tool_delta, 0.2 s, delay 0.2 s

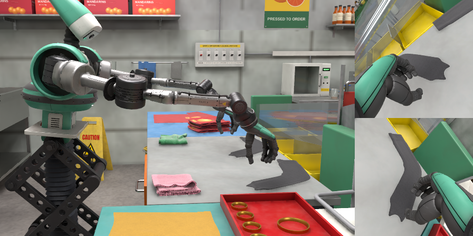R 268 347 1195, -1 100 -1, 89 2 46, 39, tips 15 20 124, 21 74 125, 4 74 125, -13 74 122, -28 76 109. L 220 342 1625, -2 100 -1, -100 -2 -2, 32, tips 16 -25 123, 21 -71 125, 4 -73 125, -12 -74 122, -28 -78 109. Base. Camera 1240, 0 17 99, 100 0 0

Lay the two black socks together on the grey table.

R500500500t500500500i500501500m500500500r500500500l500500500 L547467502502499466507t499505501i500497501m500499501r500500500l500502500 B500500500
